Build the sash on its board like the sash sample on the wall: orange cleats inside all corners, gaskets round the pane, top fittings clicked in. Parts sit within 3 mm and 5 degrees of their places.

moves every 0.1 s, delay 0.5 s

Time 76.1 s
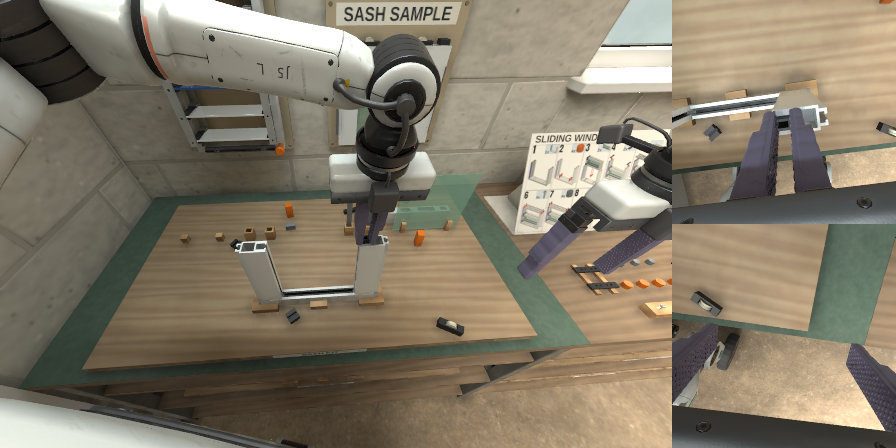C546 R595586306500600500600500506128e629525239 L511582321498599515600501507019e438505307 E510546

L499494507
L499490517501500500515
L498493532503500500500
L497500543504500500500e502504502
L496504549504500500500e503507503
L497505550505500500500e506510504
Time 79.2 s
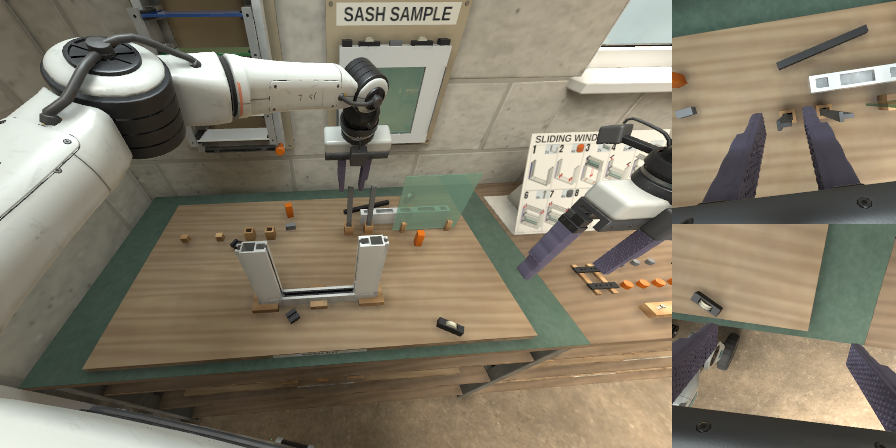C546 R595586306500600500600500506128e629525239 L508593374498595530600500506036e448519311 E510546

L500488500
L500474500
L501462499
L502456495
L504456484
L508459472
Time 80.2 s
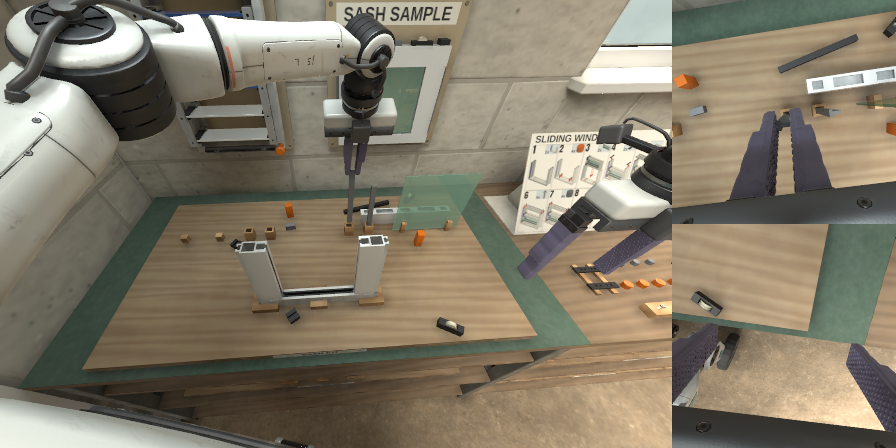C546 R595586306500600500600500506128e629525239 L508577373498595530600500506013e448513309 E510546

L512463459
L512463459
L511463460
L511466460
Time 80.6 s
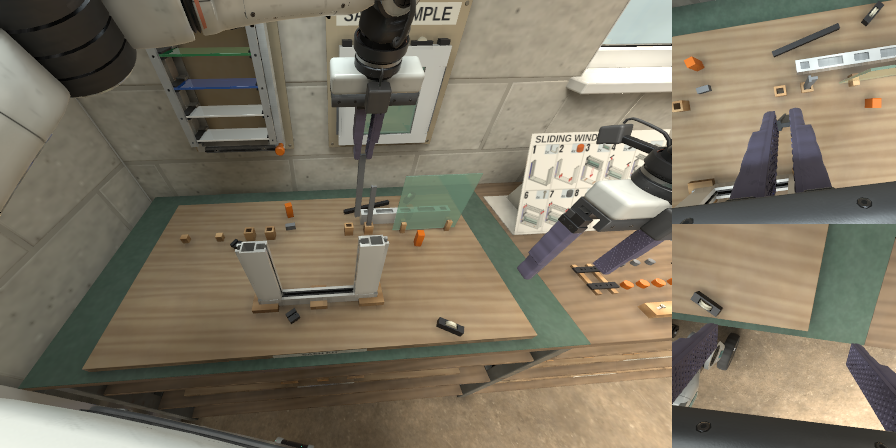C546 R595586306500600500600500506128e629525239 L512560358499595531600500506013e446501305 E510546

L511480463
L509495469
L505508482
L502514494
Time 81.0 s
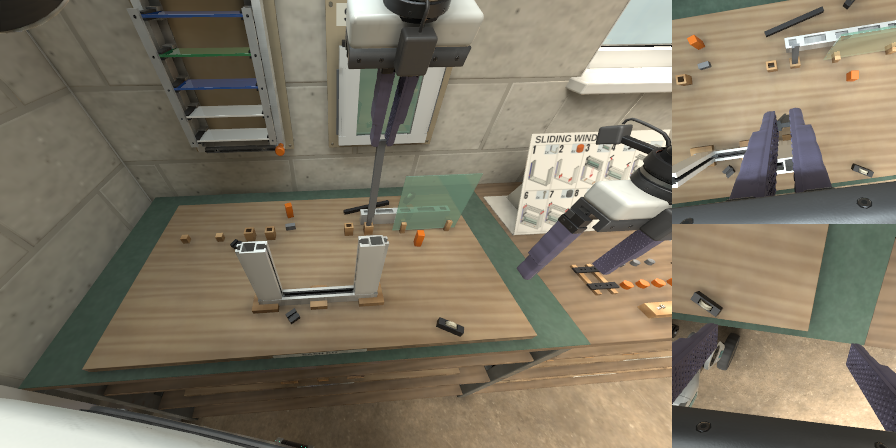C546 R595586306500600500600500506128e629525239 L517543340499595531600500506013e447490298 E510546

L500511500
hold
hold
hold
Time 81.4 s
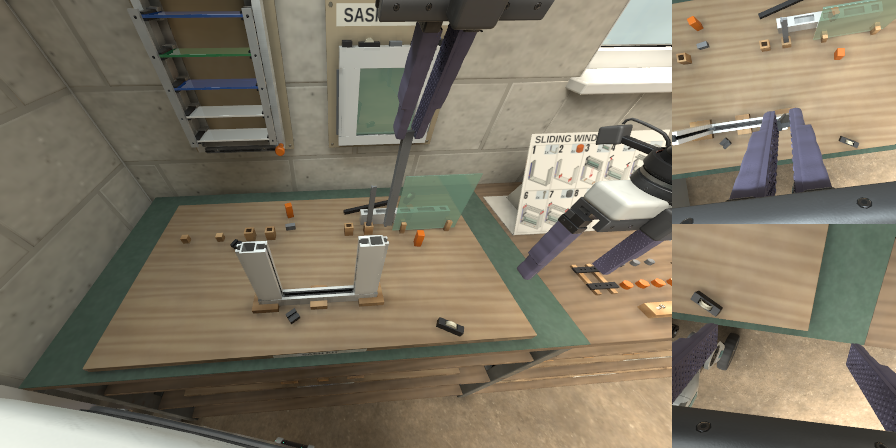C546 R595586306500600500600500506128e629525239 L522534324498595531600500506013e450484293 E510546

L500501500500499500500
L500504500
L500506500
L500505501
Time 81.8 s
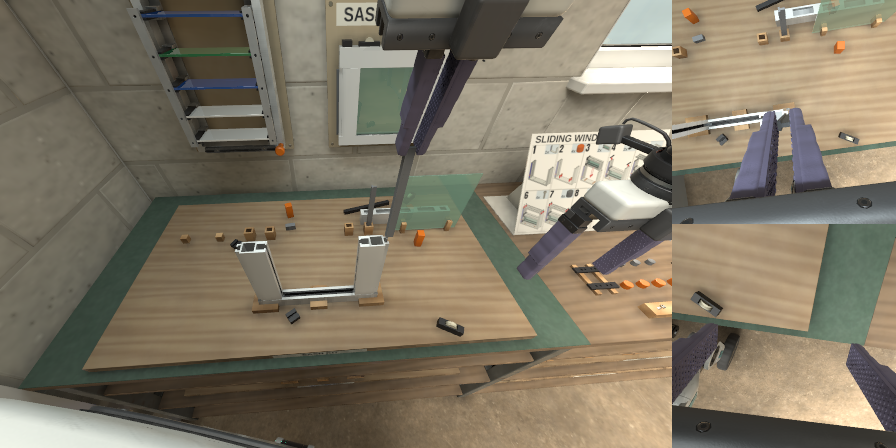C546 R595586306500600500600500506128e629525239 L522538322498595530600500506013e450485294 E510546

L500505501
L500505500
L500505500
L500505500
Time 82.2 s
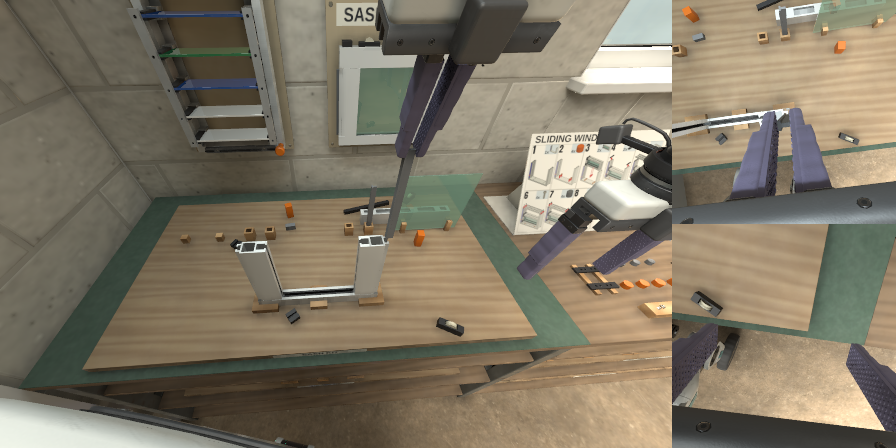C546 R595586306500600500600500506128e629525239 L522539322498595530600500507013e450485294 E510546

L500504500
L500504500
L500505500
L500505500
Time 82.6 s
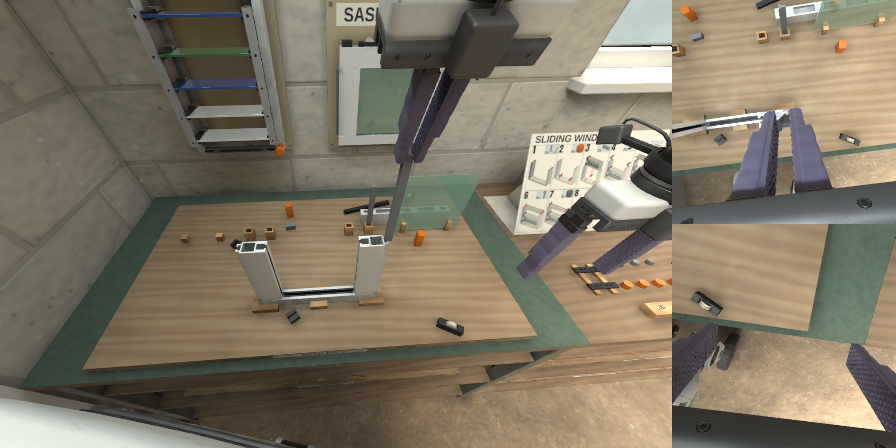C546 R595586306500600500600500506128e629525239 L522541322498595530600500507013e449486294 E510546

L500505500
L500505500
L500504500
hold
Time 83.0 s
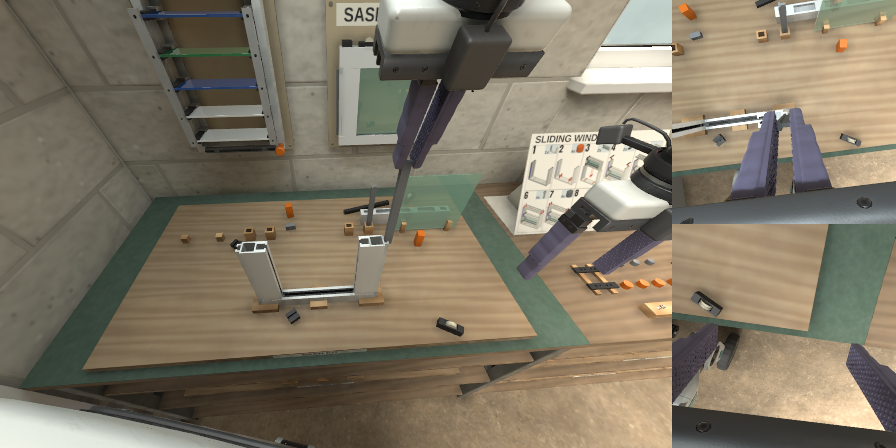C546 R595586306500600500600500506128e629525239 L522543322498595530600500507013e449487295 E510546

L500501500
hold
hold
L500513500e498501501
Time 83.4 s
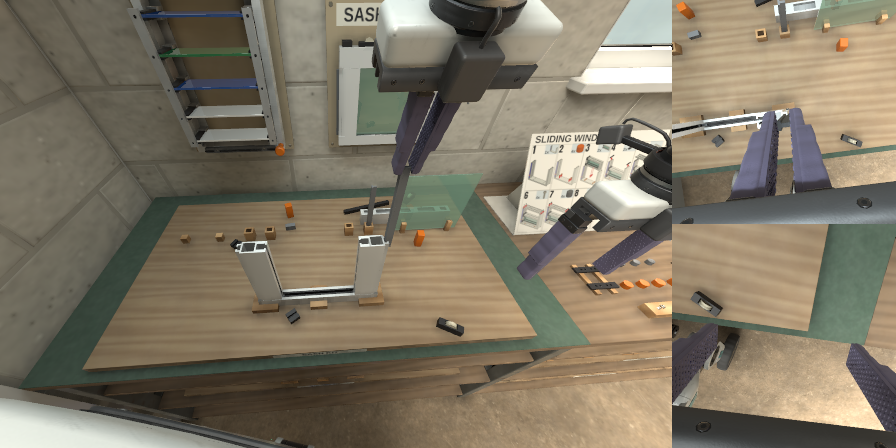C546 R595586306500600500600500506128e629525239 L522545322498595530600500507013e449488296 E510546

L500526500
L499530500
L499530500
L500530499
L500530499
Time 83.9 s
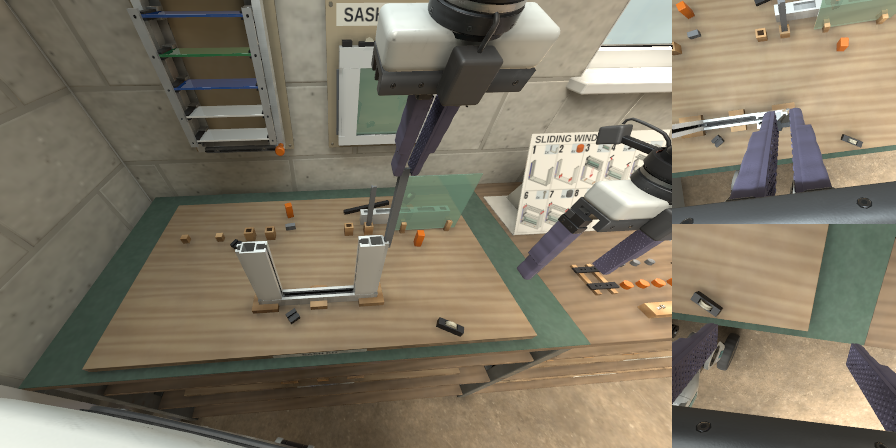C546 R595586306500600500600500506128e629525239 L522546322498595530600500507013e449488296 E510546

L500530500
L500530500
L500530500
L500528500e503509504
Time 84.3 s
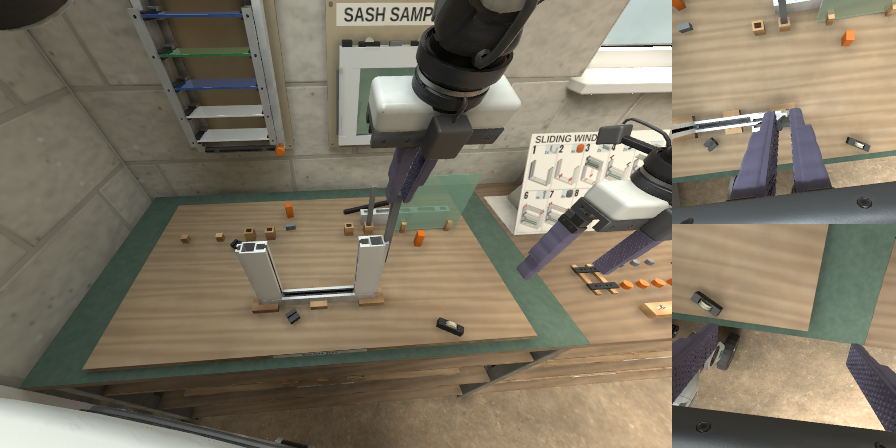C546 R595586306500600500600500506128e629525239 L522560322498595530600500507013e448491299 E510546

L500522500e502506503
L500514499499500500510
L500507500
hold
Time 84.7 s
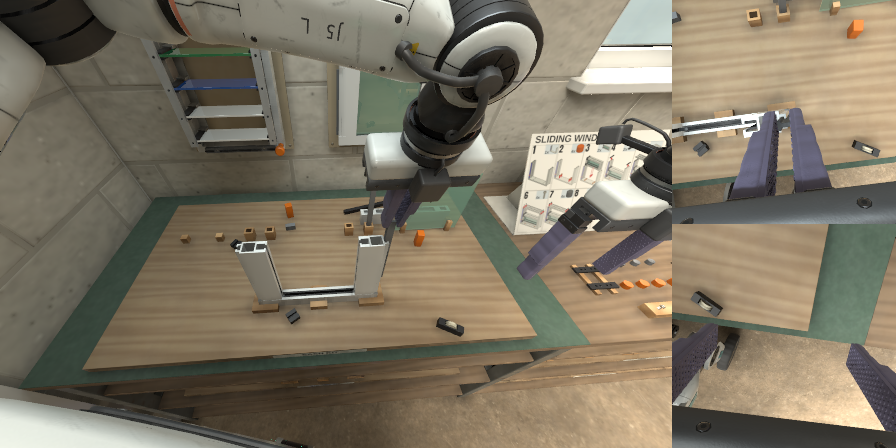C546 R595586306500600500600500506128e629525239 L522573322498595530600500507013e449497302 E510546

hold
hold
hold
hold
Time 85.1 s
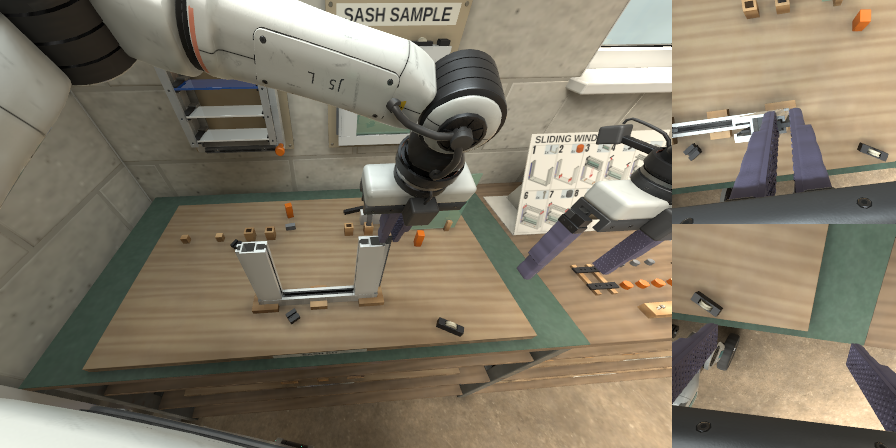C546 R595586306500600500600500506128e629525239 L522582322498595530600500507013e450500304 E510546

hold
R493505511501501500500 L493490503501500499500
R485512522503502500460 L483480507502500498500
R478517532505502499460 L470474512503500498500
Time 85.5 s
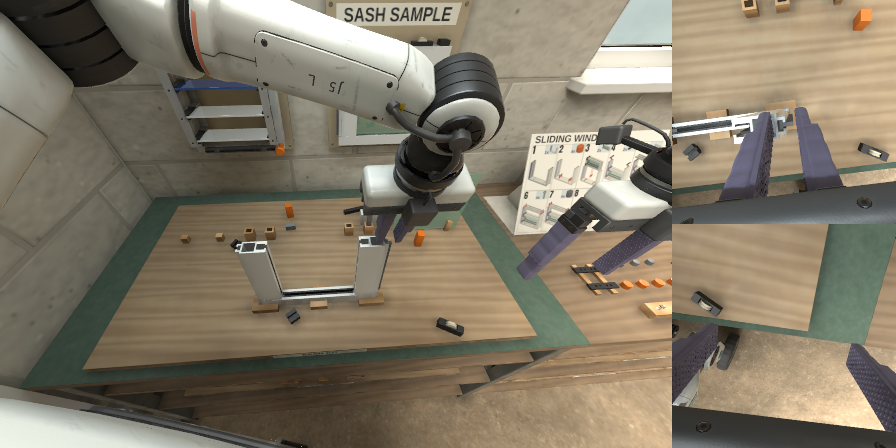C546 R595587306500600500600500506128e629525239 L522582322498596530600500507023e450500304 E510546

R474520539507503499460 L460470516504501498500
R472521542507503500500 L456468518505501497500
R472521543507503500460e481504532 L455469518505500497500e447491486
R472521543507503500460e479504531 L455470518505500497500e450494483
R472521542508503501460e478507529 L457471517504501498500
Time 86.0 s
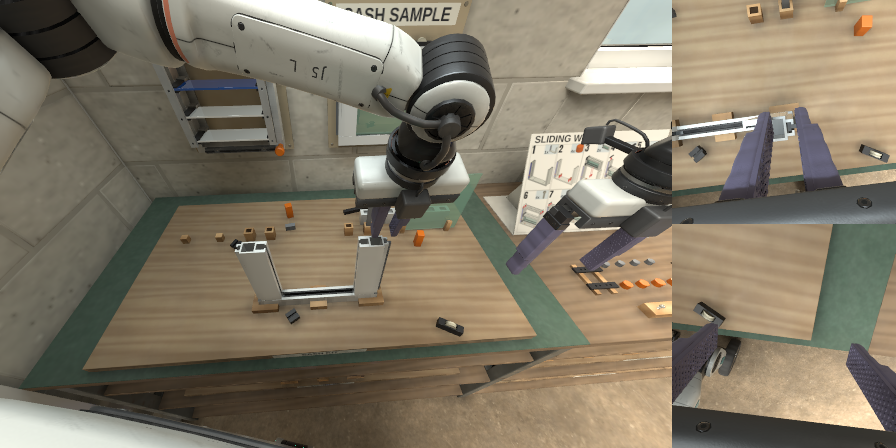C546 R592589311500600502600500505128e627525243 L518578324500595531600498507023e445498303 E510546

R472522542508503501460 L466476514503501499500
R473521543508503500480 L478484509503500499500
R473521543507503500500 L489492505
R473520541507503500500
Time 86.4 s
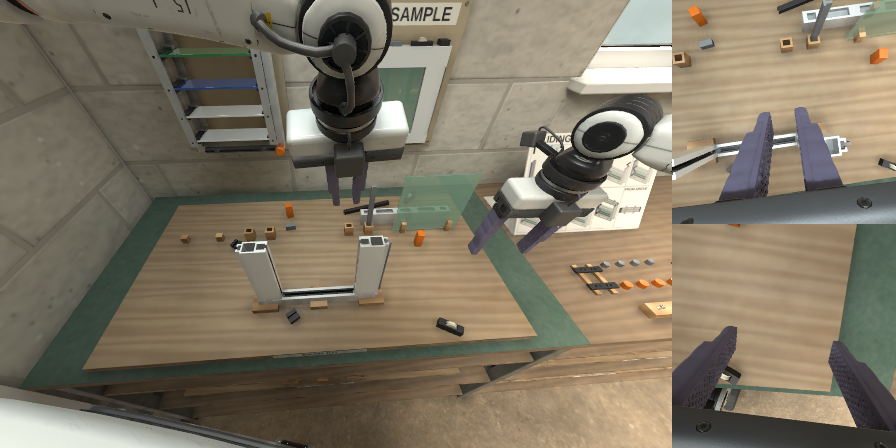C546 R581598329501599511600499500088e620527258 L500564331505592538600493505023e422494299 E510546

R479515532506502500500
R487510522505502501500
R494504511
R498501504
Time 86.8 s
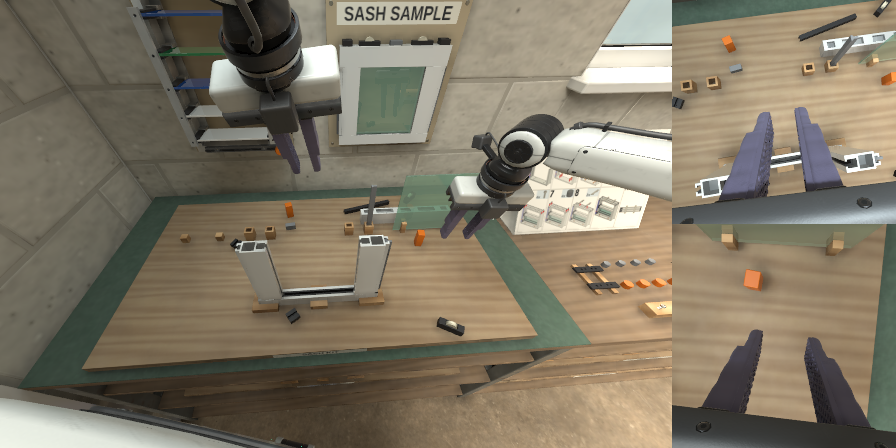C546 R568607347502598521600499496043e609531271 L485553337508590543599489504023e406494293 E510546

hold
hold
R501509500
R501518500500500499500
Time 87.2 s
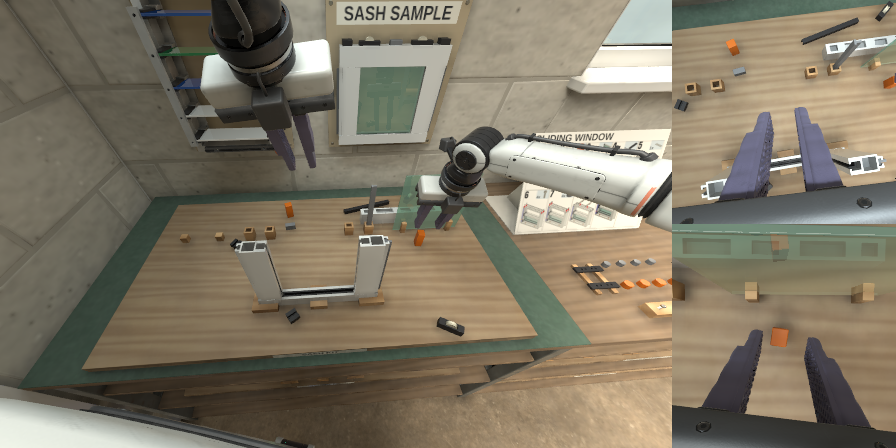C546 R559614361502596528600500492043e597536280 L484553338508590543599489504023e405494293 E510546

R500521500e495506503
R500519500
R501516500
R500512500
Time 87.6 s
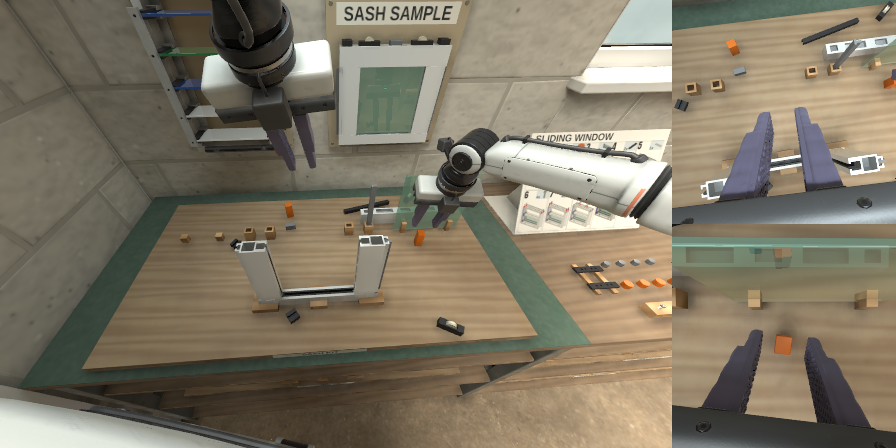C546 R558615363502596529600501491043e597536280 L484553338508590543599489504023e405494293 E510546

R500506500
hold
hold
R500500500500500500460
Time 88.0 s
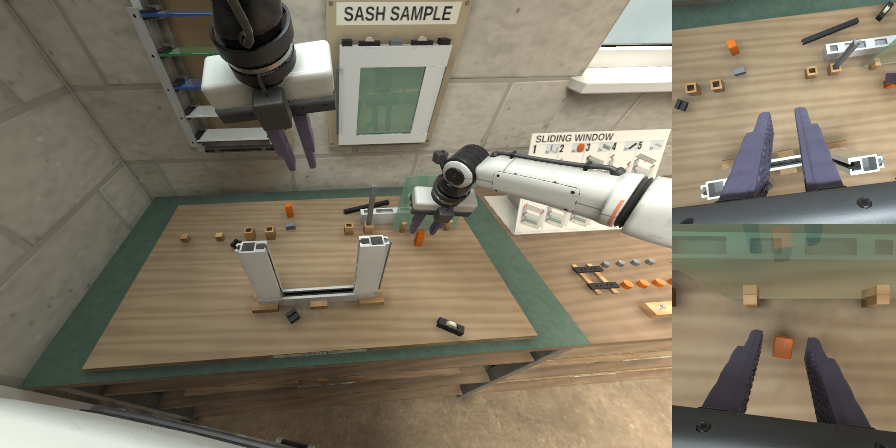C546 R559623363503596529600500491043e595540281 L484553338508590543599489504023e405494293 E510546

R500500500500500500460
R500500500500500500460
hold
R500500500500500500468
hold
